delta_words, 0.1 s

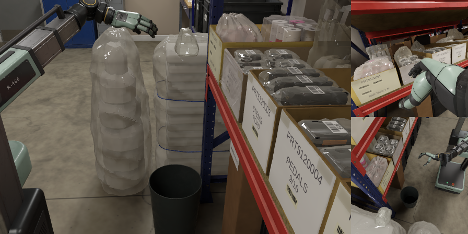R -113 298 1259, 57 64 51, 78 -23 -58, 75, tips 15 3 124, 21 91 125, 4 93 125, -12 92 122. Camera 1550, 0 48 88, 100 -1 0

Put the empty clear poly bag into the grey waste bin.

R right 53 down 3 near 36 tipnear 8 ccw 1 tipright 7 close 8t500504500i500495500m500495500r500495500
